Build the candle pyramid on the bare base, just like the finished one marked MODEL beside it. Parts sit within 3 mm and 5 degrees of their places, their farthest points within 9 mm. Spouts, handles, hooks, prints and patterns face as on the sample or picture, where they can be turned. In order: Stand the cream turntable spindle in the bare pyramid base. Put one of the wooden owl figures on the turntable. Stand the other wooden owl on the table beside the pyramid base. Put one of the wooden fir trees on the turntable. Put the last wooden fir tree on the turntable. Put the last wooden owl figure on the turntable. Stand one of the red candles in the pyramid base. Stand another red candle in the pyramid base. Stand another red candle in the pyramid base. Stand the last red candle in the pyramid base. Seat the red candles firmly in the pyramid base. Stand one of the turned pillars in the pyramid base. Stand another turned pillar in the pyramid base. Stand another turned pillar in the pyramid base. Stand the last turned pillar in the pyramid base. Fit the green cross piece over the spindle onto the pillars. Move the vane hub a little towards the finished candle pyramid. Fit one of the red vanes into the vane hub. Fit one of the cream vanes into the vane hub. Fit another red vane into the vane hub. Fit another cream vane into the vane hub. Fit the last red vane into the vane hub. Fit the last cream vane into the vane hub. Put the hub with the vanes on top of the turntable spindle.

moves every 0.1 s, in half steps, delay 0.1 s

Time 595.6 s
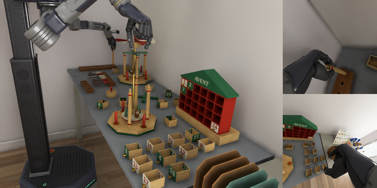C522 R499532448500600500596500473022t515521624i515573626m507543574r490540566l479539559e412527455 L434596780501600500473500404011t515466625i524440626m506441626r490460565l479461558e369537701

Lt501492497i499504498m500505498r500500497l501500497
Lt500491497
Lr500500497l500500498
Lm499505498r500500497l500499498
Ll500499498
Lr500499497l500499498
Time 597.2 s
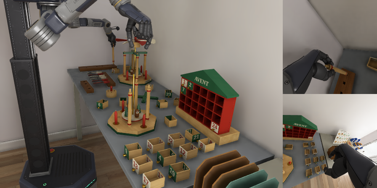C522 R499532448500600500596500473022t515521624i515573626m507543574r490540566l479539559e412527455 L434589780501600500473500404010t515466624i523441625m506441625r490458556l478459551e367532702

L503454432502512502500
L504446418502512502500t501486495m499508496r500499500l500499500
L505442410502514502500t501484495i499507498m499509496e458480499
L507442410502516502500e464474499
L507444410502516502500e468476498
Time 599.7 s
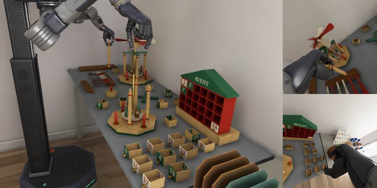C522 R499532448500600500596500473022t515521624i515573626m507543574r490540566l479539559e412527455 L443565650499600505410501456009t515466624i524441626m506441625r490457556l478458551e377524703

L504510398498520500500e618502459
L504510396498522500500e614508449
L504510396498522500500e611506434
L502510398498520500500e602506430
L502510398498520500500e592508421
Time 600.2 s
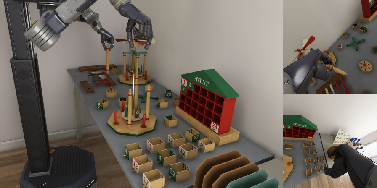C522 R499532448500600500596500473022t515521624i515573626m507543574r490540566l479539559e412527455 L445568622499600504403500475009t515466624i524441626m506441625r490457556l478458551e409525691

L504510398498522500500e581508414
L504508398500522502500e573506413
L502508398498522502500e561502410
L502510398498520500500t501485495m499510495e551506410
L504510398498520500500e543502413
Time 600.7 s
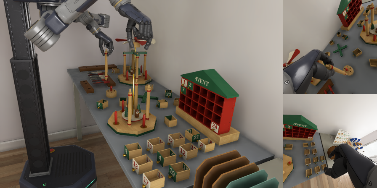C522 R499532448500600500596500473022t515521624i515573626m507543574r490540566l479539559e412527455 L446571593498600503400499494009t515466624i524441626m506441625r490457556l478458551e432526667

L504510398498522500500
L506510400498520500500
L512510401498518500500e520502419
L518514401498518498500e514498419
L525516404498516498500e510500427
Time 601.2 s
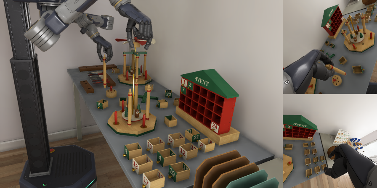C522 R499532448500600500596500473022t515521624i515573626m507543574r490540566l479539559e412527455 L449575564498600503401498513009t515466624i524441626m506442625r490457556l478458551e441527643

L531520408498512498500e504508428
L539522411498510498500e500506428
L543524413496510498500e496506427
L547522413496508498500e492508427
L547522413498508498500e488506427
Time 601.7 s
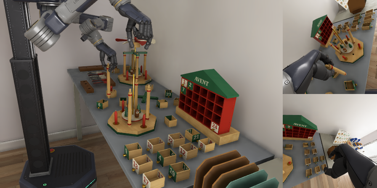C522 R499532448500600500596500473022t515521624i515573626m507543574r490540566l479539559e412527455 L458581538500600503403499525009t515466624i524441626m506442625r490457556l478458551e442528622

L547524415498508498500e482506422
L547522417496508496500e478504422
L544520423496508496500
L535516440
L523510460498504498500
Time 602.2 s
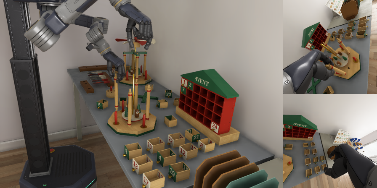C522 R499532448500600500596500473022t515521624i515573626m507543574r490540566l479539559e412527455 L471587514501600502405501532009t515466624i524441626m506442625r490457556l478458551e436529601

L512504481
Lt501487496i499505498m500509496
Lt500489496i499504498m500508496
Lt500490497
hold
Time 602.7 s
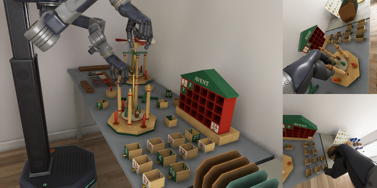C522 R499532448500600500596500473022t515521624i515573626m507543574r490540566l479539559e412527455 L475589508502600501406501534010t515466624i524441625m506442625r490457556l478458551e433530595

Lt500489497i499504499m500507497
hold
L498498504
hold
Lt500487496m499508496
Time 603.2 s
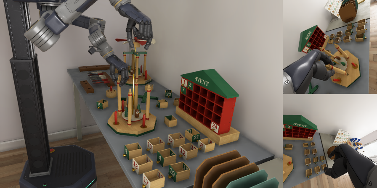C522 R499532448500600500596500473022t515521624i515573626m507543574r490540566l479539559e412527455 L475589508502600501406502534010t515466625i524441625m506442625r490457556l478458551e433530595

hold
hold
L494502502498500504500t501487496i499505498
L492508501496500506500t501486496m500509496
L494506504
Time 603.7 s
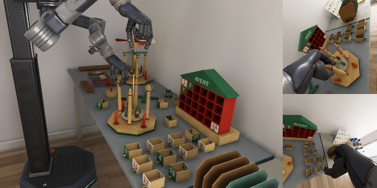C522 R499532448500600500596500473022t515521624i515573626m507543574r490540566l479539559e412527455 L475589508501600501406501534010t515466624i524441625m506442625r490457556l478458551e434530595

hold
hold
hold
hold
L498500502502500500500
hold
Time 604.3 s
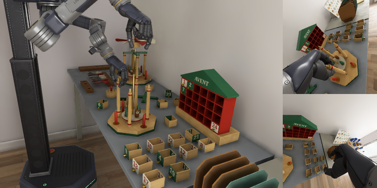C522 R499532448500600500596500473022t515521624i515573626m507543574r490540566l479539559e412527455 L474591509499600500406500534010t515466625i524441625m506442625r490457556l478458551e434531596

L496500502
L496502502
L498504502
L498502502
L496504502
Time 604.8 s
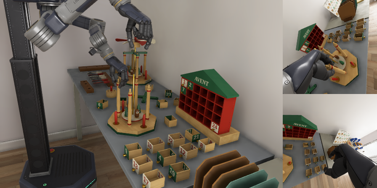C522 R499532448500600500596500473022t515521624i515573626m507543574r490540566l479539559e412527455 L474592509499600500406499534010t515466625i524441625m506442625r490457556l478458551e433531595

L496506502
hold
hold
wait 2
L498508502t500485495i499506498m500510495
L498514502t500484495
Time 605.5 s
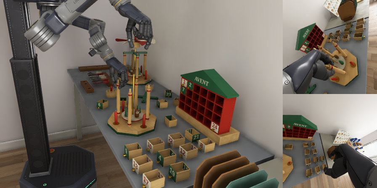C522 R499532448500600500596500473022t515521624i515573626m507543574r490540566l479539559e412527455 L474593508499600500406499534010t515466625i524441625m506442625r490457556l478458551e433532595

L496516502t500483494i499507498m499511495
L496516504t500482494
L496516504
L498512504
L496508502
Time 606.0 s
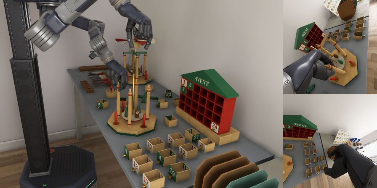C522 R499532448500600500596500473022t515521624i515573626m507543574r490540566l479539559e412527455 L474596509500600500406500534009t515465624i524442625m505442625r490457556l478458551e433534595

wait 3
L496506504
L496508504
hold
hold
L496504502m500512494
L496500502t500487496i499505499m500509496
Lt500495499i500502500m500503499
L496500502t500501500i500499500m500499500
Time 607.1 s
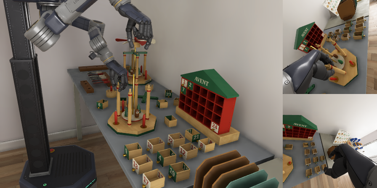C522 R499532448500600500596500473022t515521624i515573626m507543574r490540566l479539559e412527455 L474596509499600500406499534009t515465624i524442625m505442625r490457556l478458551e432534595

Lt500502500i500498500m500498500
L496500502t500503500i500496500m500497500
Lt500503500m500497500
hold
Lr500502502l500501501
Li499499500m501499501r500501504l501502505
Lr500503505l500501503
